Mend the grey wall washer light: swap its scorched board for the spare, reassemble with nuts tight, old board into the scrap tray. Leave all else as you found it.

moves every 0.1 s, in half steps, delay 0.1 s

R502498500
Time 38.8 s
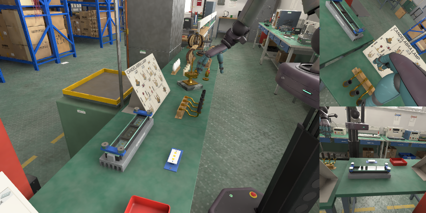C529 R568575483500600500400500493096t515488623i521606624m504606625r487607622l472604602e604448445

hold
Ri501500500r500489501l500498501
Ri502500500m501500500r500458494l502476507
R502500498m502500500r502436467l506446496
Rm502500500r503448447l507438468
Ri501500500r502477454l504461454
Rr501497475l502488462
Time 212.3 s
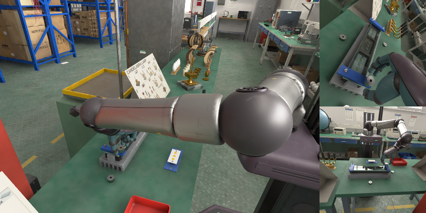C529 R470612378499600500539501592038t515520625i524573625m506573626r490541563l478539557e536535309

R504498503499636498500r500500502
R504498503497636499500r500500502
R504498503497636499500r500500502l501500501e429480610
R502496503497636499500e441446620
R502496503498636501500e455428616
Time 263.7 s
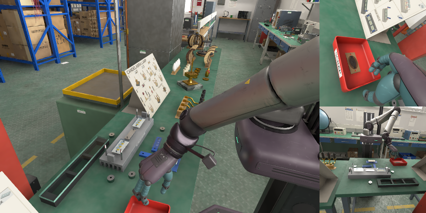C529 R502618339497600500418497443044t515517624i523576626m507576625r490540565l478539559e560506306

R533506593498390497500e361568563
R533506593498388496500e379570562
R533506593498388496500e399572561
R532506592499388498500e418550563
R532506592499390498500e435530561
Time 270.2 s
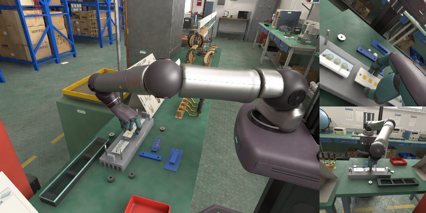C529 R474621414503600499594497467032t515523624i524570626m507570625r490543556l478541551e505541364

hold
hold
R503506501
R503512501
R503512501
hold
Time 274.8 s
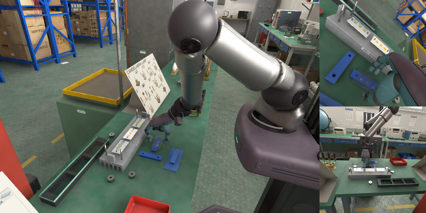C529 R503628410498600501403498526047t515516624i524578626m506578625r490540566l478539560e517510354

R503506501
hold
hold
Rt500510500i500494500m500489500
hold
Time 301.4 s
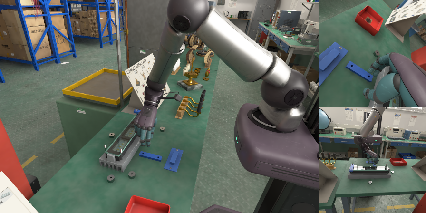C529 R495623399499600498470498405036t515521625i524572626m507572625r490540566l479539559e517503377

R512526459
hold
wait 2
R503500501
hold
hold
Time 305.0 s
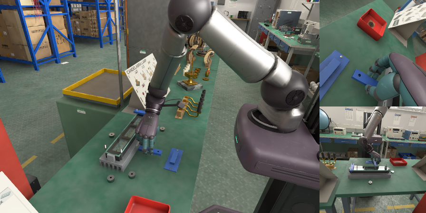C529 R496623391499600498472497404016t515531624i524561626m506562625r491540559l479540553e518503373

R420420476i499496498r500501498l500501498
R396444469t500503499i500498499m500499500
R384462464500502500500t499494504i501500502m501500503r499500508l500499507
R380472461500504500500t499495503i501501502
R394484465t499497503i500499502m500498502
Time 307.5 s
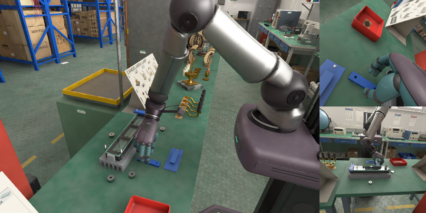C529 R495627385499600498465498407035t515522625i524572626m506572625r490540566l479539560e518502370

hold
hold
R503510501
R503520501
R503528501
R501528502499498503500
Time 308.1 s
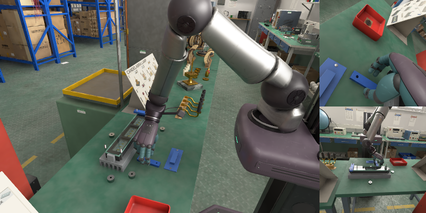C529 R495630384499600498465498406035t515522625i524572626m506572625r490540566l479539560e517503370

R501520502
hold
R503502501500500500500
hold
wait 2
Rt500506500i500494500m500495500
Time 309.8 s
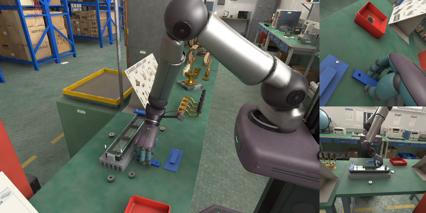C529 R495633385499600498465498406018t515529625i524562625m507562625r490540565l479539559e516506371

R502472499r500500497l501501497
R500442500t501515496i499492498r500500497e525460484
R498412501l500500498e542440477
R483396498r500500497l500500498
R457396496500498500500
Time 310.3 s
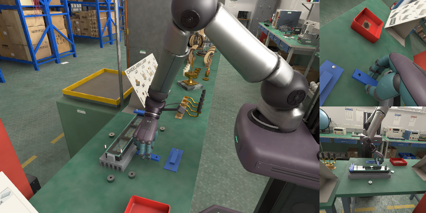C529 R495623384499600498465497406017t514530625i524562626m506563625r490540561l479540555e519501369

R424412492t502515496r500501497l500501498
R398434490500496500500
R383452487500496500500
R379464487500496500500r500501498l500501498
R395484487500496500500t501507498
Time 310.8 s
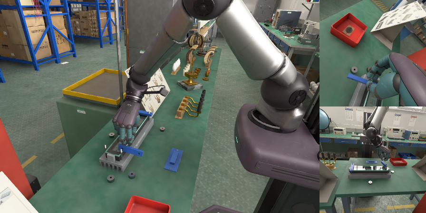C529 R476607382499600498467497405000t516541622i523555624m506557623r490541558l479540553e525494365

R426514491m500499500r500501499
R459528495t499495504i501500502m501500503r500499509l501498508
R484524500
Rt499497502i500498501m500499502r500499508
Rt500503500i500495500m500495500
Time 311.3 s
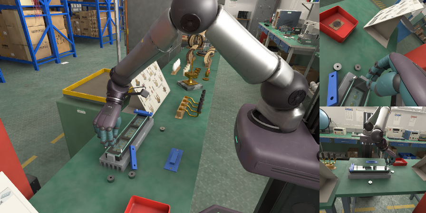C529 R463609381499600498469498405002t515539625i524555626m507557625r490540565l479539558e519502365

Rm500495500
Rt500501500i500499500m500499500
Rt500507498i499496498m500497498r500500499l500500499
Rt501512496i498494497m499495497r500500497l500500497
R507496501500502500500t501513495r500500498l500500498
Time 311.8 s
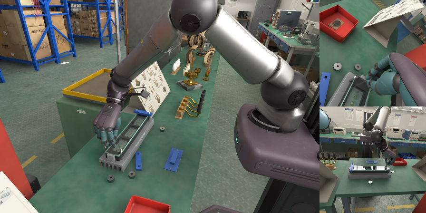C529 R463609381499600498469498405000t515542624i524552626m506553625r490540566l479539559e519502365

R523494496500510500500t501503498i500501499m500501499
R544490489500520500500t501488501i502512501m500512501r500500501l500500502
R574492482500540500500t500480501i501517501m500518501r500500502
R595496477500560500500t500480501i500517500m500516501
R592500481500582500500i499510500l500500501
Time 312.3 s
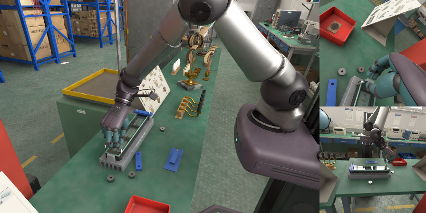C529 R471609379499600498455497411018t515531624i525564626m506565625r490540565l479539559e523497363

R577504490500598500500
R555510500500608500500e559456463
R541520505500606500500e542478452
R529546507499590498500e506514440
R522570506499570498500
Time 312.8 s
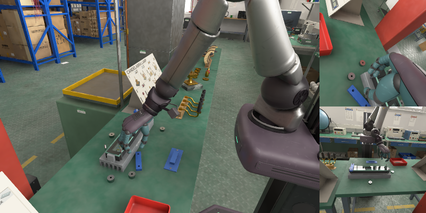C529 R484611377497600499407497463033t515523624i524570626m506571625r490540566l478539559e536485356

R513580507502542499500
R507570505
R504544503
hold
hold
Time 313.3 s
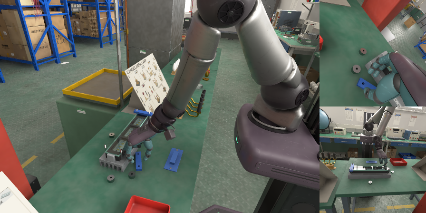C529 R486624378498600500401498487033t515523624i524570626m506571625r490540566l478539559e529496347

hold
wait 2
R501514502
R501530502
R501542502
R501542502
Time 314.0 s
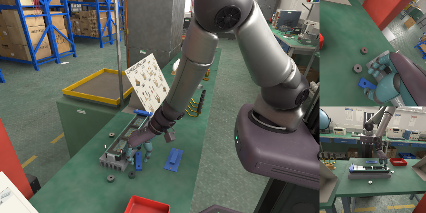C529 R486626378498600500401498487033t515523624i524570626m506571625r490540566l478539559e527499346

R501530502498500501500
Rm500505501
R497508504
Rm500507502
Rm500507502
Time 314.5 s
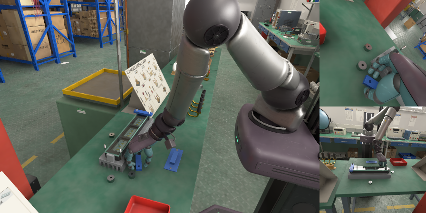C529 R486632377497600499401497487031t515523624i524570626m507567624r490540566l478539559e523504345

hold
Rt500510500i500494499m499496500
Ri500494500
Rt500505500m499495500
Rt500501500i500496500m500495500
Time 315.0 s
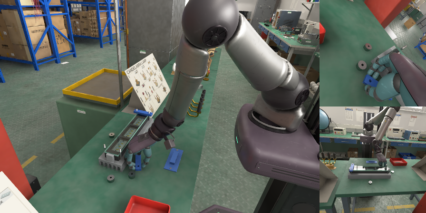C529 R486633378497600499401497487020t515530624i524566625m506564625r490540566l478539559e523505345

Ri500499500m500499500
Rt500507498i499498499m500498499r500500499l501500499
Rt501511497i499497499m500497498r500500497l501500497
Rt501512497i499496499m500496498
R506500499t501507498i500497499m500497498r500500497
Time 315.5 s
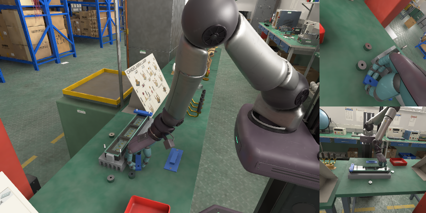C529 R486633378497600499401497487018t515531624i524564625m506563625r490540564l479539558e523504345

R516500496r500500497l500500498e504504486
R524498494t500506498l500500498
R530498492r500500497l501501498
R530498492r500500497l501501498
R530498492
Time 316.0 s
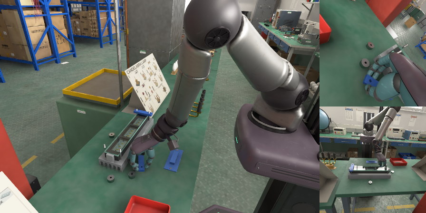C529 R489633377498600499401497487018t515531624i524564625m506564625r490540560l479540554e524505343

R524498494r500501498l500500498
R516498496
hold
Rr499501499l500501499
hold
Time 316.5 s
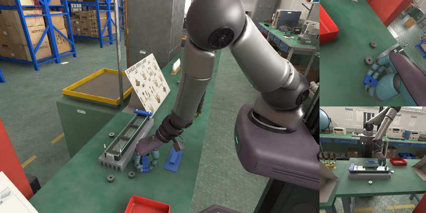C529 R493633375498600499401497487018t515531624i524564625m506564625r490541557l479541552e525505342

hold
Rt500503500i500499500m500498500
Rt501500500i500499500m500499500r501500500l500499500
Rt500498500i500502500m500502500
Rt500496500i500504500m500504500
Rt500493500i500508500m500507500r500499502l500500502
Ri500506500m500506500l500500502
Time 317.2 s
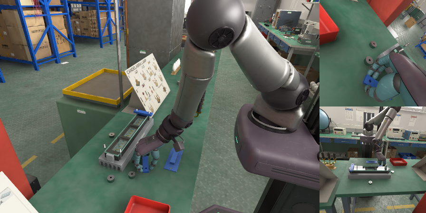C529 R493633375498600499401498487023t515528624i524566625m507566625r491541557l478540552e525505342

Rr499499506l501499505
Rr499500504l500499503
R502498508
R499496519r500500502l500500502
R496496530r500500502
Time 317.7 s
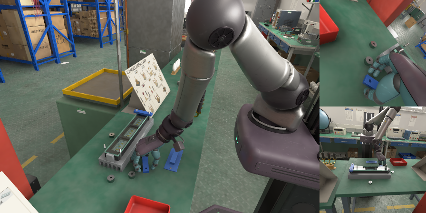C529 R493633375498600499401498487034t515522624i524572625m507572625r490540562l478539556e525505342

R495496537r500500502
R494500535r500500502l501500502
R497504531r500500502
R498506522
hold
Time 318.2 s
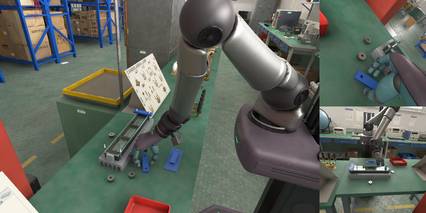C529 R492633382498600499401498487035t515522624i524572625m507572625r490540565l479539559e522505347

hold
Rt498499500
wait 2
Rt498510500i500489500m500490500
Rt499503500i499499500m500499500
Rt499508498i499497499m500497499r500500498l500500498
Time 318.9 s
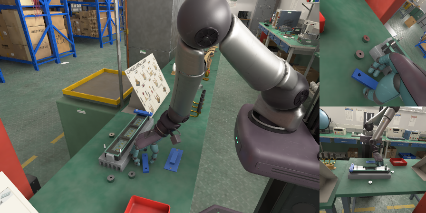C529 R491633383498600499401498487033t517522624i524570625m507570625r490540566l479539559e521506348

Rt500512497i499496499m499495498r500500497l500500497
Rr500500497l501500497
Rr500500497l501501497
Rr500500497
Rt500507499i500496499l500500498
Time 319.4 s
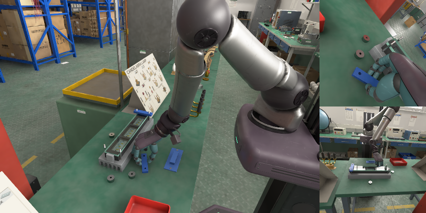C529 R491633383498600499401498487018t516531623i523565625m506565624r490540563l479539556e521506348

R503498501r500500497l500500498
R503494501t500508498m500496499l500500498
R503490501
R501484502i499495499m500495499r500501498l500501498e508490493
R501480502e510484494
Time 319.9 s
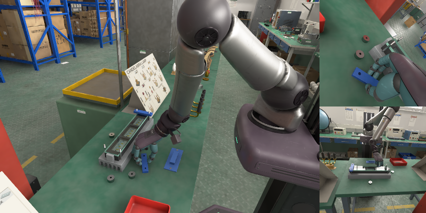C529 R491632383498600499401498487018t515532623i524565625m506565625r490540559l479540553e521505348

R502478499
R503480501500502500500t501509498m500495498r500501499l500501499
hold
hold
Rr499501499
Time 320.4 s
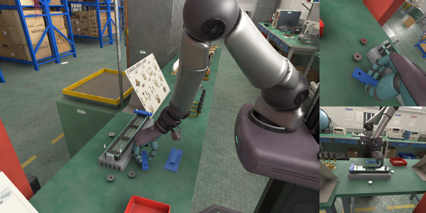C529 R491629383498600499401498487018t515531624i523564625m506564625r490541557l478541551e524502348

hold
hold
R503484501
R503470501
R503458501
R503454501
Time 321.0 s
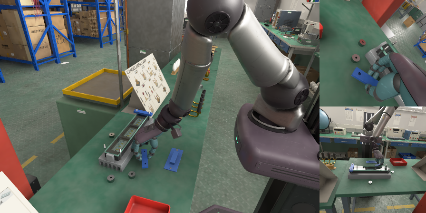C529 R491626383498600499401498488018t516531624i523564625m506564625r490542556l478542551e525499348

R501454502
R501454502
R501454502
R501452502500498500500
R493446499500490500500e545454519
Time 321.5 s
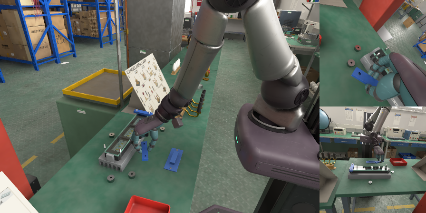C529 R491616383498600499401498488018t516531624i523564625m506564625r490542556l478542551e533489351

R481442499500476500500e541456528
R455452497500448500500e511480540
R430468498501420502500e472510548
R414484497500400500500e440540545
R409492496500392500500e424560540
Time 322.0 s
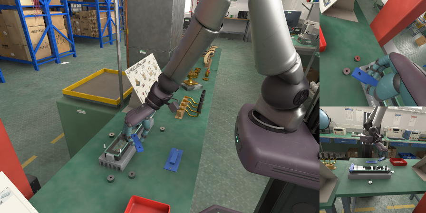C529 R482607382497600499410497456018t516531624i523564625m506564625r490542556l478542551e538483357

R413496496499392498500
R418498497499398498500
R437512498499420498500
R458524498500444500500
R479522500498470501500
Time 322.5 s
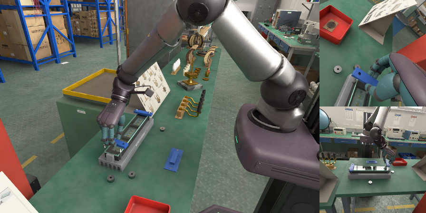C529 R465607381500600498462498408018t516531624i523564625m506564625r490542556l478542551e522497365

hold
R500502500
hold
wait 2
R497500504500502500500
R496500505500504500500
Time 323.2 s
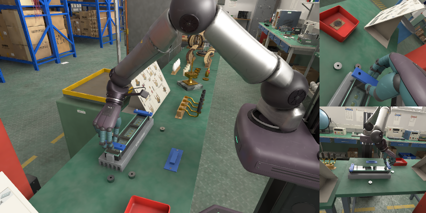C529 R463610381499600497470497405018t516531624i523564625m506564625r490542556l478542551e518502367

R496504505
R499508503
R501512502
R503512501
hold
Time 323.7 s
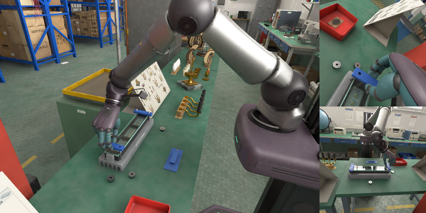C529 R462611381500600497469497405018t516531624i523564625m506564625r490542556l478542551e518503367

hold
hold
hold
R503506501
R503514501
R501518502
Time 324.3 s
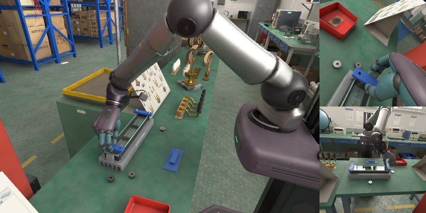C529 R462613381499600497469497405018t516531624i523564625m506564625r490542556l478542551e517504367

R501518502
R501512502
hold
hold
hold
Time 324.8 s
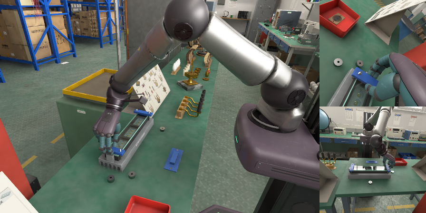C529 R462616382500600497469497405018t516531624i523564625m506564625r490542556l478542551e516506368

Rt500505499i500498500m500498500
R503500501503500501500t501500500i500499500m500499500
Rt500498500i500502500m500502500
R503496501t500496500i500504500m500504500
R504478500502498499500t499491500i500508500m500508500r500499502l500499501
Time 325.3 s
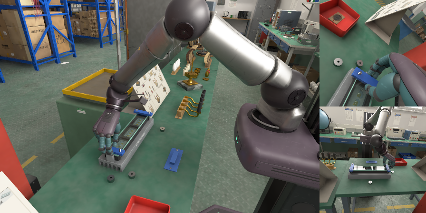C529 R462616381499600499469498405021t516530624i523566625m506565625r490542556l478542551e516506367

R506458499502488499500t499490500r501497503l501497503
R514456492502458499500t499493500r500499506l500498505
R521466488503426501500r500499504
R527482483502404499500r500499503l500500502
R529490482502394499500r500500502l501500502
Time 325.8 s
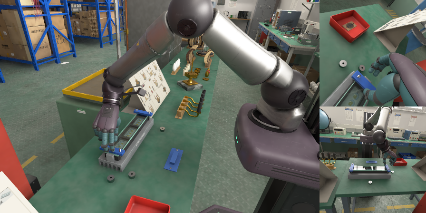C529 R464610380499600500496500400038t515520624i524573626m506573625r490540562l478539556e517504366

R531494481499392498500r500500502
R531494481499392498500r500500502
R531494481499392498500r500500502l500500502
R531494481500390500500r500500502
R531494481500390500500l500500502
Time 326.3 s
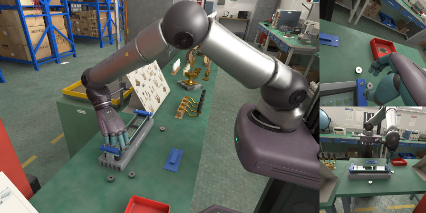C529 R470609376500600500569500427038t515520624i524573626m506573625r490540565l479539558e515510362

R531494481502390499500
R530494479502390499500e523504418
R530494479502390499500e535512389
R531494478500390500500e549522365
R531498478501392497500e563534353
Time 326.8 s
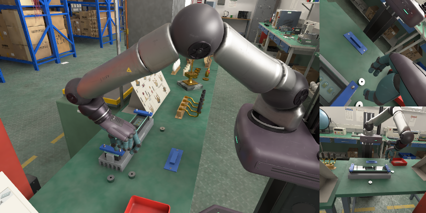C529 R476608371499600500600501500038t515520624i524573626m506573625r490540566l479539559e519510347

R531516481502396499500e570544358
R525540484502408499500e568560371
R519566489500436500500e547582399
R511580496500464500500e523594430
R505582502e504584461
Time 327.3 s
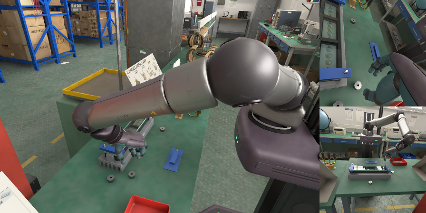C529 R481615367501600499580500561038t515520624i524573626m506573625r490540566l479539559e531520319

R504570503e495564482
R503546501501498502500e494534494
R503522501
hold
hold
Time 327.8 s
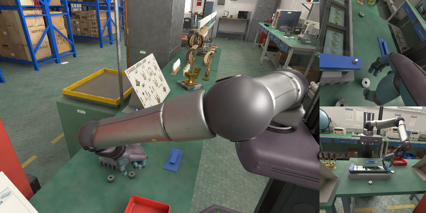C529 R481627368500600500577500564038t515520624i524573626m506573625r490540566l479539559e531532314

hold
R503510501
R503522501
R503530501
R503530501
R503522501
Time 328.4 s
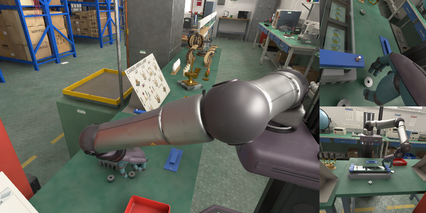C529 R481630368500600500577500564038t515520624i524573626m506573625r490540566l479539559e531534314

hold
hold
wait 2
Rt500504500i500495500m500495500
hold
Rt500504500i500494500m500495500
